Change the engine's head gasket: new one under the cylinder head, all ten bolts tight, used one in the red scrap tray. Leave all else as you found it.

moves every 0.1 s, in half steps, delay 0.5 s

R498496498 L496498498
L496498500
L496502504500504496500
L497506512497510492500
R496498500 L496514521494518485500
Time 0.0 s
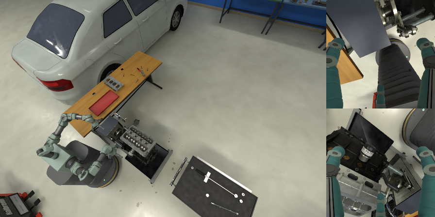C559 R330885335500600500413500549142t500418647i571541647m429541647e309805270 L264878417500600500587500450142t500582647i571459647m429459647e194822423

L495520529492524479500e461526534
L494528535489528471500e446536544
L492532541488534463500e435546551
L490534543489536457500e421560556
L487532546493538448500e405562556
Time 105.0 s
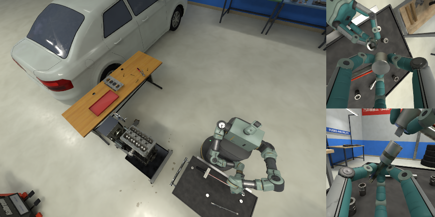C559 R642890245466482408414546523003t500484645i504504646m495504646e596888318 L630867244539587472571452449023t500522645i518488645m488491645e674796261

R495494494
hold
hold
hold
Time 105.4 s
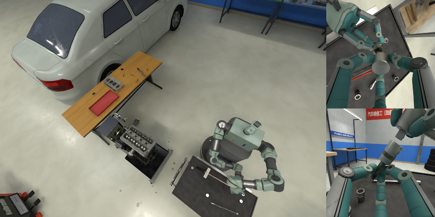C559 R639888240472477407412544516003t500484645i504504646m495504646e592881316 L630867244539587472571452449023t500522645i518489645m488491645e674796261

R501494506
hold
R501492508
hold
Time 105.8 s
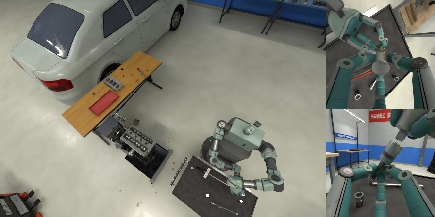C559 R638888238474476407411544513003t500484645i504504646m495504646e591880316 L630867244539587472571452449023t500522645i518489645m488491645e674795261

R499492506498500500500
R496490504
R496488504
R496488504
R497488506
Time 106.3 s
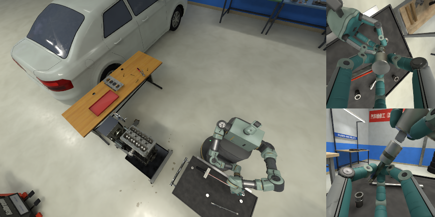C559 R638887239474476407411544514003t500484645i504504646m495504646e591880316 L630867244539587472571452449023t500522645i518489645m488491645e674795261

R495486507
R495484507
R495484507
hold
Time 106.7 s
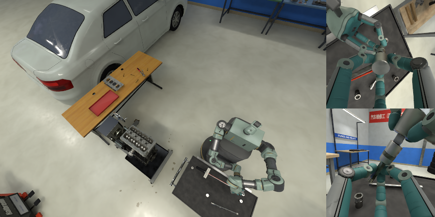C559 R638886239474475407411544513003t500484645i504504646m495504646e591880316 L630867244539587472571452449023t500522645i518489645m488491645e674795261

L502502502
hold
Li463524467m531523471
hold
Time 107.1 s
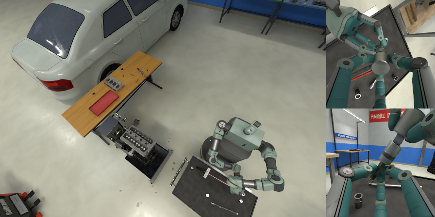C559 R638885240474476407411544513003t500484645i504504646m495504646e590879316 L629866245539587471571452449023t500522645i518488645m488491645e674795261

hold
R500494502
R502500500
R504504498
R504504498
hold
R500496504e502492496
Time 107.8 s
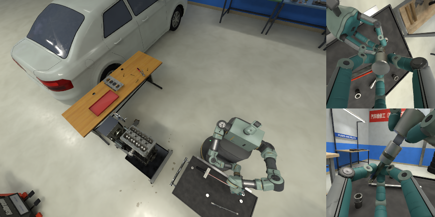C559 R638885240474476407411544513003t500484645i504504646m495504646e590879316 L629866245539587471571451449023t500522645i518489645m488491645e674795261

R501492506502502500500
R501490506502504498500
R502492504502506498500
R500494504502506498500
